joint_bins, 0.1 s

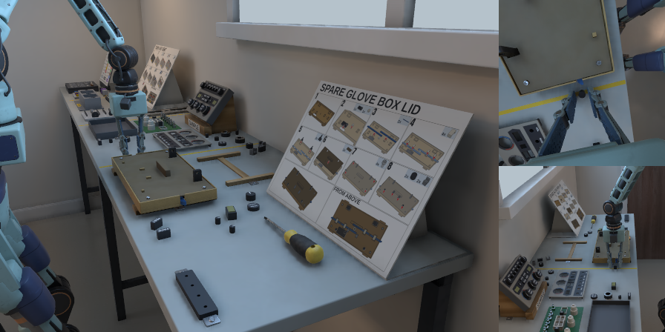R joints -55 40 -43 129 56 32 58, 378 106 26, 0 0 -100, -100 0 0, 28. Torso joints 416. Base. Camera 143 -1172 422, 41 85 -33, 90 -44 -1

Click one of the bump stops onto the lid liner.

128 128 128 129 129 127 128 52 128 128 128 128
